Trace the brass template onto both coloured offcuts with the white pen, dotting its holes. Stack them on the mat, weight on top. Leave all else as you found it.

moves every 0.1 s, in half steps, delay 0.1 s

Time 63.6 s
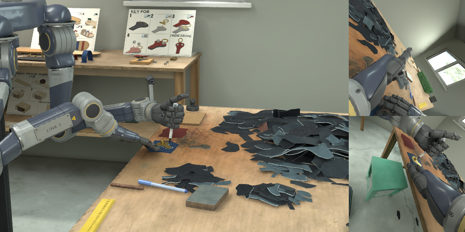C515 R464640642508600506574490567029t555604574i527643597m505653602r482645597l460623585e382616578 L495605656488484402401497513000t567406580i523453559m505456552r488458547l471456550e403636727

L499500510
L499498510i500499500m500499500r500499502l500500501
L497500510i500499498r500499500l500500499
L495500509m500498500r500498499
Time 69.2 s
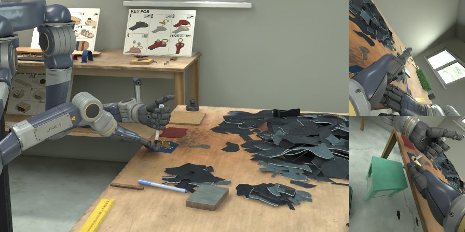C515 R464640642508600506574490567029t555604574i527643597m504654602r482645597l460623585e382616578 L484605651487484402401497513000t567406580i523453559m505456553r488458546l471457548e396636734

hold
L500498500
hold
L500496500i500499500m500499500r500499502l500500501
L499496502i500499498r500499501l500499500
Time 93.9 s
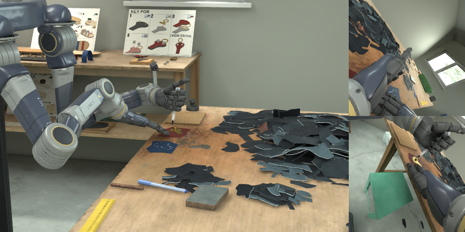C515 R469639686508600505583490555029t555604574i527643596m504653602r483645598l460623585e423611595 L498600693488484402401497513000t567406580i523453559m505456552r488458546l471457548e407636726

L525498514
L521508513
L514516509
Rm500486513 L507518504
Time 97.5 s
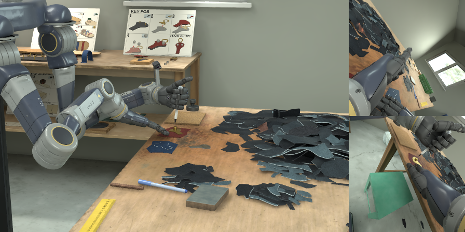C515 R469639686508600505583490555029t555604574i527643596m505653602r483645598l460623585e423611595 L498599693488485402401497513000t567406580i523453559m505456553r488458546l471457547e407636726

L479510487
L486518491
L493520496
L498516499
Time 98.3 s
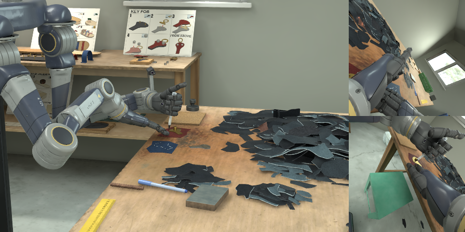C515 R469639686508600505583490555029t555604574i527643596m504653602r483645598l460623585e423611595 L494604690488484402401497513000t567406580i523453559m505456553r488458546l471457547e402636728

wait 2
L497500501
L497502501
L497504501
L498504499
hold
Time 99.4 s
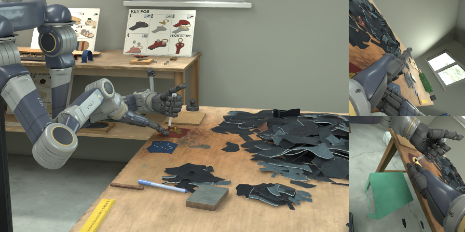C515 R469639686508600505583490555029t555604574i527643596m504653602r483645598l460623585e423611595 L494605690488484402401497513000t567406580i523453559m505456553r488458546l471457547e401636728

L506498496
L507500498
Rm500488512 L508500496
L506498496
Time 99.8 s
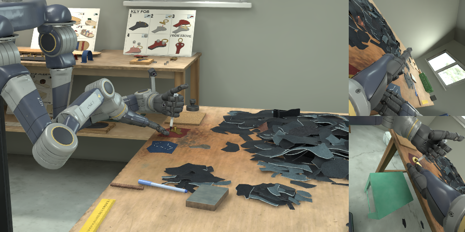C515 R469639686508600505583490555029t555604574i527643596m504653602r483645598l460623585e423611595 L496605689488484402401497513000t567406580i523453559m505456553r488458546l471457547e403636728

L506498496
L506500496
L506500496
L504500493
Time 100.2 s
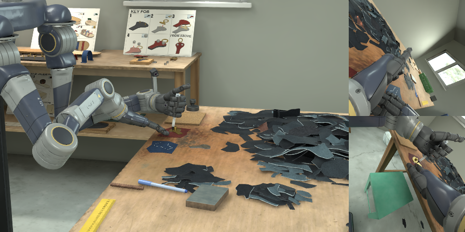C515 R469639686508600505583490555029t555604574i527643596m504654602r483645598l460623585e423611595 L497605688488484402401497513000t567406580i523453559m505456553r488458546l471457547e405636727

L504500493
Rm501487512 L504498495
L504498495
L502500494
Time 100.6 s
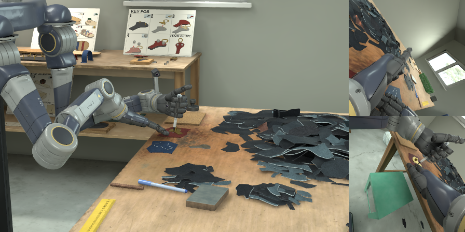C515 R469639686508600505583490555029t555604574i527643596m504653602r483645598l460623585e423611595 L499605687488485402401497513000t567406580i523453559m505456553r488458546l471457547e406636726

L501500492
L501500492
L502498492
L503498490
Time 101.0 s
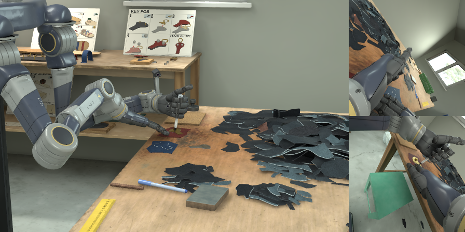C515 R469639686508600505583490555029t555604574i527643596m505653602r483645598l460623585e423611595 L499605685488484402401497513000t567406580i523453559m505456553r488458546l471457547e406636726

L503500490
L503500490
L502500492
L501500492
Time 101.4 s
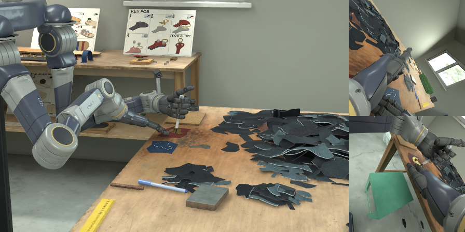C515 R469639686508600505583490555029t555604574i527643596m505653602r483645598l460623585e423611595 L500605683488484402401497513000t567406580i523453559m505456553r488458546l471457547e407636726

L501498490
L503498490
L502500492
L500500494
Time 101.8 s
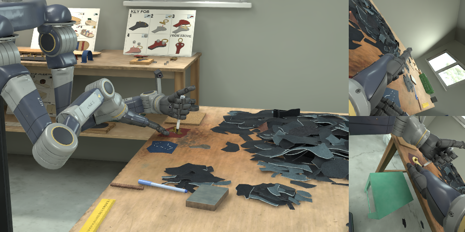C515 R469639686508600505583490555029t555604574i527643596m505653602r483645598l460623585e423611595 L501605681488485402401497513000t567406580i523453559m505456553r488458546l471457547e407636725

Rm500488512 L499498496
L501498496
hold
L503500499
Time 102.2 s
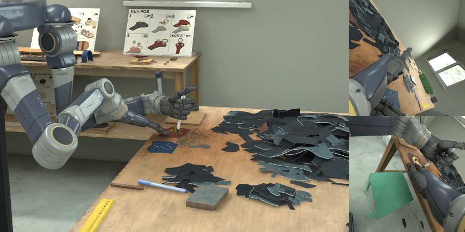C515 R469639686508600505583490555029t555604574i527643596m504654602r483645598l460623585e423611595 L501605680488485402401497513000t567406580i523453559m505456553r488458546l471457547e408636725

hold
hold
L498498499
L498496499
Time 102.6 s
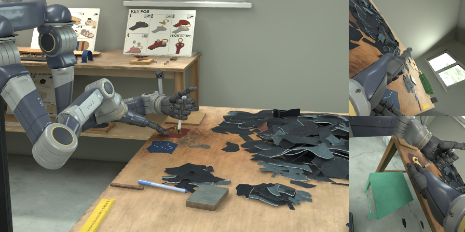C515 R469639686508600505583490555029t555604574i527643596m504654602r483645598l460623585e423611595 L502605680488484402401497513000t567406580i523453559m505456553r488458546l471457547e408636725

hold
Rm500487513
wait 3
L497500501
L497500503
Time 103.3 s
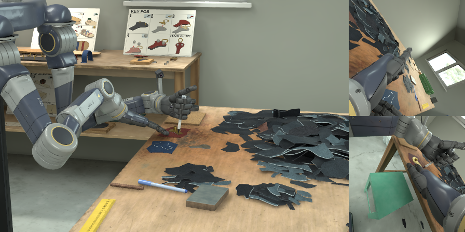C515 R469639686508600505583490555029t555604574i527643596m504653602r483645598l460623585e423611595 L502604680488484402401497513000t567406580i523453559m505456553r488458546l471457547e408636725

Rm500488512
L497502501
L500502500
L503502499
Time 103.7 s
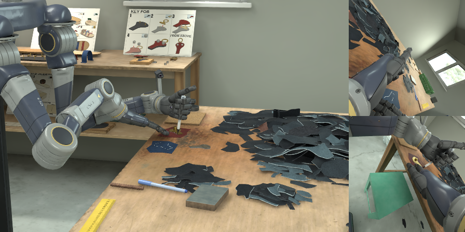C515 R469639686508600505583490555029t555604574i527643596m504653602r483645598l460623585e423611595 L501605680488484402401497513000t567406580i523453559m505456553r488458546l471457547e408636725

Rm500487511 L503500499
L503500499
L504500501
L505498504
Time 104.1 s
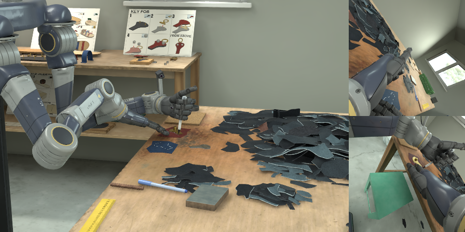C515 R469640686508600505583490555029t555604574i527643596m504653601r483645598l460623585e423611595 L502605680488485402401497513000t567406580i523453559m505456553r488458546l471457547e408636725

L504498506
L504498506
L504500506e510498489
L507500504
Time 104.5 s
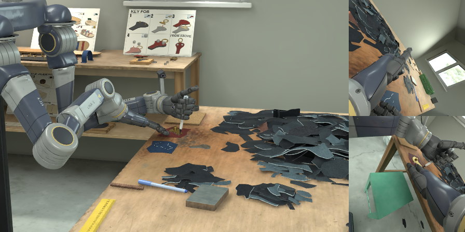C515 R469640686508600505583490555029t555604574i527643596m504653601r483645598l460623585e423611595 L504605681488484402401497513000t567406580i523453559m505456553r488458546l471457547e410635724

Rm501488513 L506500502
L507498504
L505498504
L505500504
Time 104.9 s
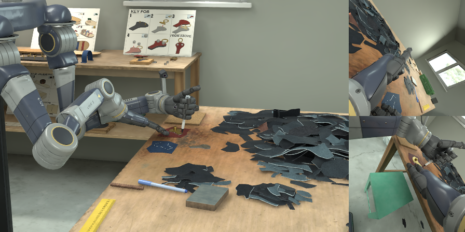C515 R469639686508600505583490555029t555604574i527643596m504654602r483645598l460623585e423611595 L505605682488485402401497513000t567406580i523453559m505456553r488458546l471457547e412635722

L503500503
Rm500487512 L503500503
L501500504
L501498504
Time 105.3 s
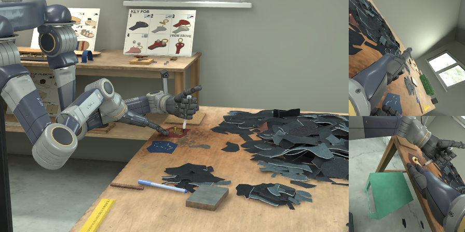C515 R469639686508600505583490555029t555604574i527643596m504653602r483645598l460623585e423611595 L506605683488485402401497513000t567406580i523453559m505456553r488458546l471457547e413635722

hold
Rm500487511
hold
L498496499
hold
Rm501488512 L498496499
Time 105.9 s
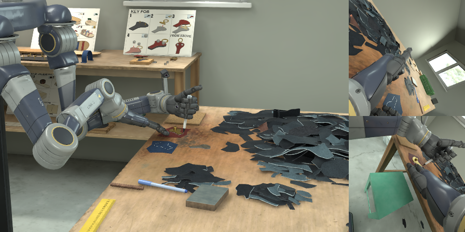C515 R469640686508600505583490555029t555604574i527643596m504653601r483645598l460623585e423611595 L506605683488484402401497513000t567406580i523453559m505456553r488458546l471457547e413635722

hold
Rm501488513
hold
hold
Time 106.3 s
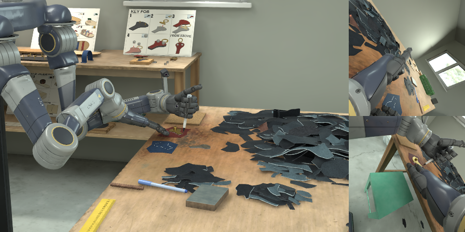C515 R469640686508600505583491555029t555604574i527643596m504654601r483645598l460623585e423611595 L506604683488484402401497513000t567406580i523453559m505456553r488458546l471457547e413635722

L498500499
L499502497
L499502497
L498504499
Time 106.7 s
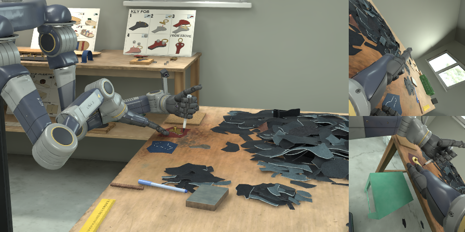C515 R469639686508600505583490555029t555604574i527643596m505653602r483645598l460623585e423611595 L506604683488484402401497513000t567406580i523453559m505456553r488458546l471457547e413635722

L499502502
R496512499 L501500504
Rm500487511 L500500506
L498500506
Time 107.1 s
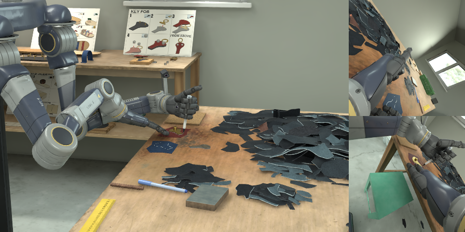C515 R469639686508599505583490555029t555604574i527643596m505653602r483645598l460623585e423611595 L506605683488484402401497513000t567406580i523453559m505456553r488458546l471457547e413635722

L496500507
L493498508
L493498508
L495500509
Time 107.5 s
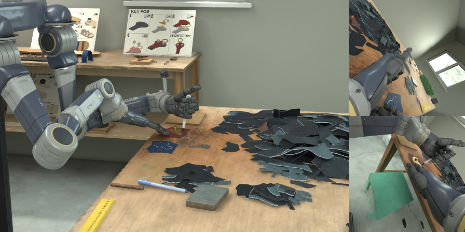C515 R469640686508600505583490555029t555604574i527643596m504653601r483645598l460623585e423611595 L506605685488485402401497513000t567406580i523453559m505456553r488458546l471457547e413635722

L495500509
Rm500488513 L495500509
L495500509
L495500509
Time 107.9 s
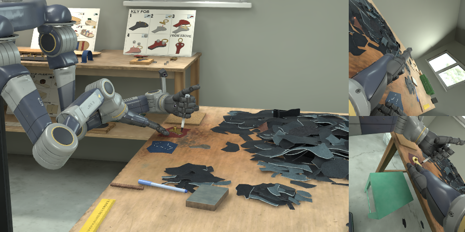C515 R469639686508600505583490555029t555604574i527643596m504654602r483645598l460623585e423611595 L505605687488485402401497513000t567406580i523453559m505456553r488458546l471457547e412635723

L497500510
L497500510
L498498508
L498498508
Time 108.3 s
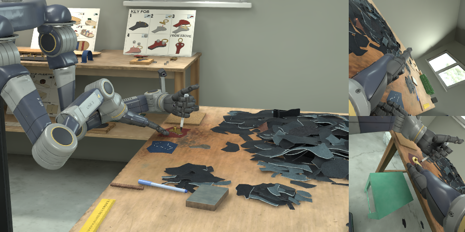C515 R469639686508600505583490555029t555604574i527643596m504653602r483645598l460623585e423611595 L504605688487485402401497513000t567406580i523453559m505456553r488458546l471457547e412635723

L498500508
Rm500487511 L499500508
L499500508
L499500508
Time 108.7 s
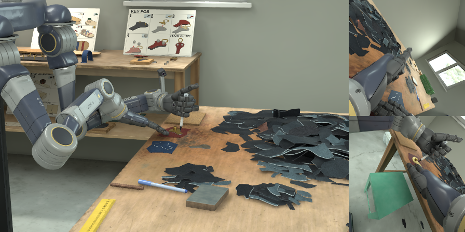C515 R469640686508600505583490555029t555604574i527643596m504653602r483645598l460623585e423611595 L504605690488484402401497513000t567406580i523453559m505456553r488458546l471457547e412635723

L499498508
L501498509
L503500509
L502500507
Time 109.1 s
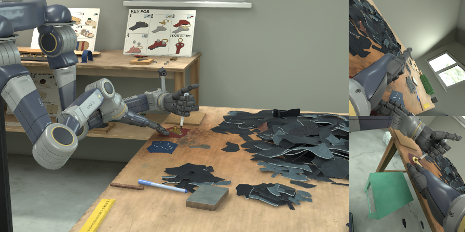C515 R469640686508600505583490555029t555604574i527643596m504653601r483645598l460623585e423611595 L504605692488484402401497513000t567406580i523453559m505456553r488458546l471457547e413635723

Rm500487513 L502500507
L501500509
L501500509
L501498509
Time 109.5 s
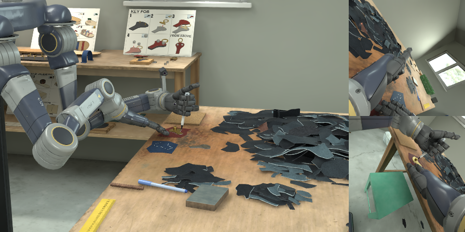C515 R469640686508600505583490555029t555604574i527643596m504653602r483645598l460623585e423611595 L505605694488484402401497513000t567406580i523453559m505456553r488458546l471457547e414635723

L501500511
L499500510
L497500510
L497500510
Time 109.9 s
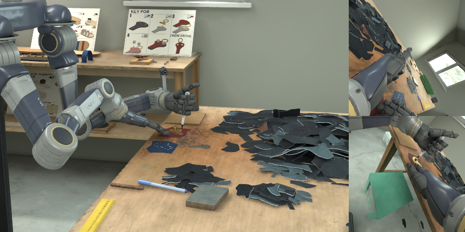C515 R469640686508600505583490555029t555604574i527643596m504653602r483645598l460623585e423611595 L505605696488485402401497513000t567406580i523453559m505456553r488458546l471457547e415635723

Rm501487513 L498498508
L496498507
L496500507
L496500507
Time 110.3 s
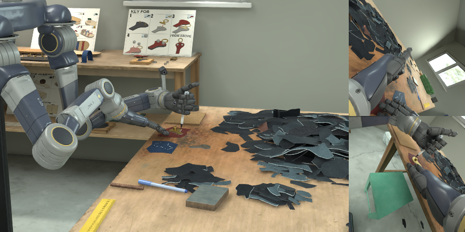C515 R469639686508600505583490555029t555604574i527643596m505653602r483645598l460623585e423611595 L504605697488485402401497513000t567406580i523453559m505456553r488458546l471457547e415635723

L494500504
hold
hold
L498498499
L498496499
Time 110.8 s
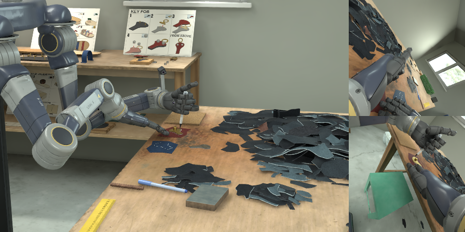C515 R469639686508600505583490555029t555604574i527643596m505653602r483645598l460623585e423611595 L504605698488485402401497513000t567406580i523453559m505456553r488458546l471457547e415635724

L500496500
Rm500488512 L500496500
hold
hold
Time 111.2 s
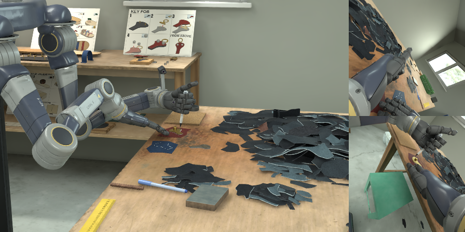C515 R469639686508600505583490555029t555604574i527643596m505653602r483645598l460623585e423611595 L504604698488484402401497513000t567406580i523453559m505456553r488458546l471457547e415635723

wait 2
L500500500
Rm500487511
L500502500
L499504502
L497502501
L495500503
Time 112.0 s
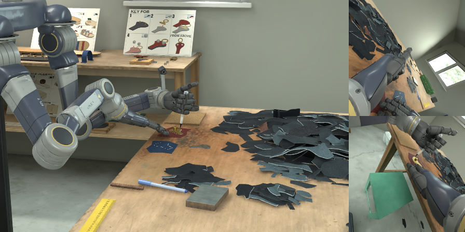C515 R469640686508600505583490555029t555604574i527643596m504653601r483645598l460623585e423611595 L504605698488484402401497513000t567406580i523453559m505456553r488458546l471457547e415635723

L493500502
L491500501
Rm500488513 L492500499
L492500499i500499499m500499500r500499502l500500501
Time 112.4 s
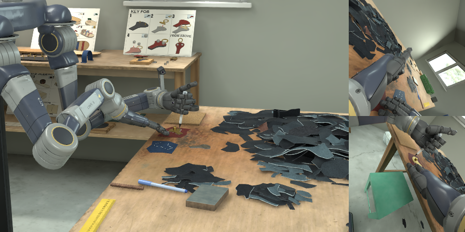C515 R469640686508600505583490555029t555604574i527643596m504653601r483645598l460623585e423611595 L503605699488485402401497513000t567406580i523453559m505456553r488458546l471457547e414635724

L490498499i500499500
L490500499i500499497m500498499r500498499l500499499
L490500499
L490500499
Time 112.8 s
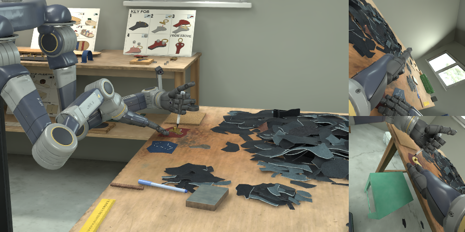C515 R469639686508600505583490555029t555604574i527643596m504653602r483645598l460623585e423611595 L501605698488485402401497513000t567406580i523453560m505456553r488458548l471457547e412635724

L490500499i500499500m500499500r500499501l500500501
L490500499i500499500
Rm500487511 L490500499
L489500496i501499497m500498499r499498498l499499499
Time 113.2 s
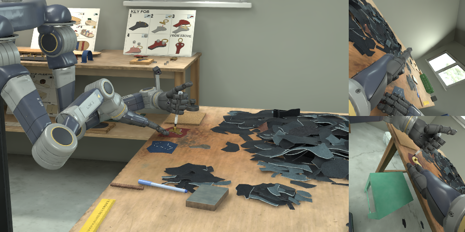C515 R469639686508599505583490555029t555604574i527643596m504653602r483645598l460623585e423611595 L499605698488485402401497513000t567406580i523453560m505456553r488458548l471457547e409636725

L489498494
L491498495
L491500495i500499500m500499500r500499501l500500501
L491500495i500499498m500498500r500499500l500499500
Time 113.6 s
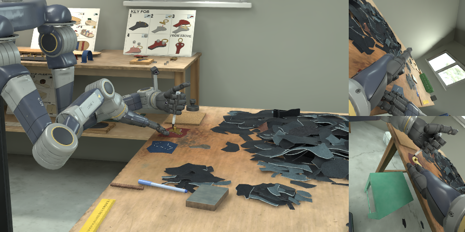C515 R469640686508600505583490555029t555604574i527643596m504653601r483645598l460623585e423611595 L497605697488485402401497513000t567406580i523453559m505456552r487458546l470457547e406636726

L491500495r500498499l500499499
L492498493
Rm501488513 L492498491
L492500491
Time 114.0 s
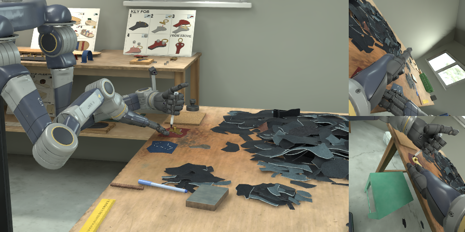C515 R469640686508600505583490555029t555604574i527643596m504653601r483645598l460623585e423611595 L496605696488485402401497513000t567406580i523453559m505456553r487458547l471457546e405636727

L492500493
L494500492
L496500492
L496500492
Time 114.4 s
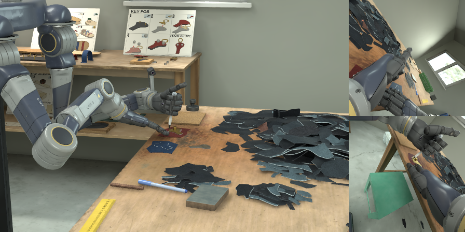C515 R469639686508600505583490555029t555604574i527643596m505653602r483645598l460623585e423611595 L494605694488485402401497513000t567406580i523453559m505456553r487458546l471457546e403636728

L497500491
L497500491
Rm500487511 L498500493
L498500493
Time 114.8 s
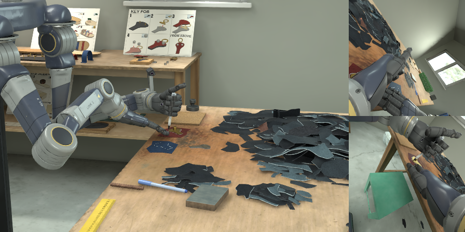C515 R469639686508599505583490555029t555604574i527643596m505653602r483645598l460623585e423611595 L494605692488485402401497513000t567406580i523453559m505456553r487458546l471457546e402636728

L498500493
L500498494
L502498494
L502500494
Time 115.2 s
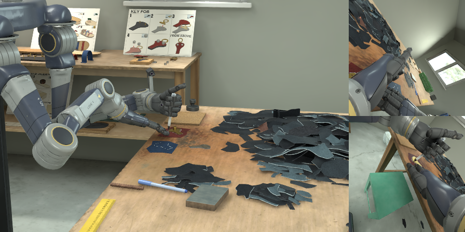C515 R469640686508600505583490555029t555604574i527643596m504653601r483645598l460623585e423611595 L494605691488485402401497513000t567406580i523453559m505456553r487458546l471457546e401636728

hold
hold
Rm500488513 L498496499
L500494500
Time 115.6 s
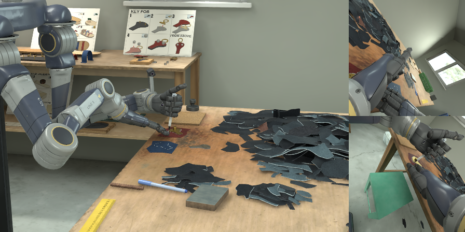C515 R469640686508600505583490555029t555604574i527643596m504653601r483645598l460623585e423611595 L494605690488485402401497513000t567406580i523453559m505456553r487458546l471457546e402636728

hold
hold
hold
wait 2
Rm500487511 L498496499
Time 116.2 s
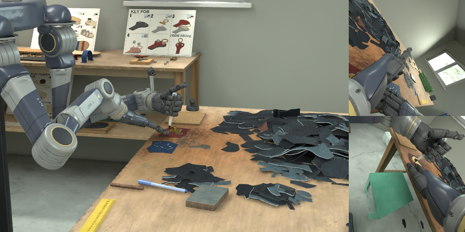C515 R469639686508599505583490555029t555604574i527643596m504653602r483645598l460623585e423611595 L494604690488484402401497513000t567406580i523453559m505456553r487458546l471457546e402636728

L500494500
L503494499
L505496497
L503500497
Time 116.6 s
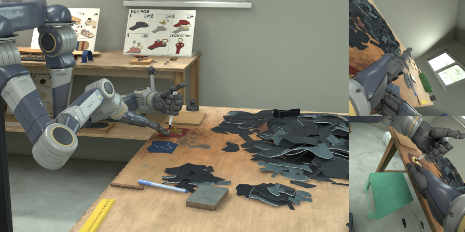C515 R469640686508600505583490555029t555604574i527643596m504653601r483645598l460623585e423611595 L495603690488484402401497513000t567406580i523453559m505456553r487458546l471457546e403636728

L503502499
hold
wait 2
Rm501488513
hold
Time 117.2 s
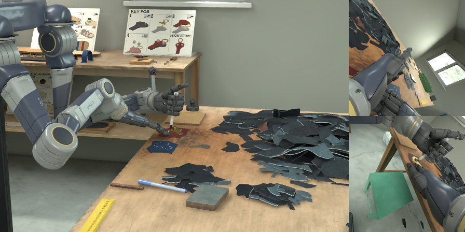C515 R469640686508600505583490555029t555604574i527643596m504653601r483645598l460623585e423611595 L496604690488484402401497513000t567406580i523453559m505456553r487458546l471457546e403636727

hold
hold
L500502500
L498504499
